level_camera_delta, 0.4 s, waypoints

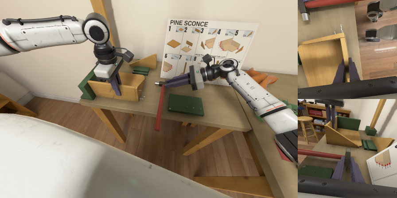R 100 373 394, -85 49 17, 20 -1 98, 20. L -142 357 323, 0 100 0, -19 0 -98, 10. Base. Head 20 52. Camera 414, 0 79 61, 100 0 0

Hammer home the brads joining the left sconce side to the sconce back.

R498486414499500501480 L498502500500500500490 B500500500 E499500
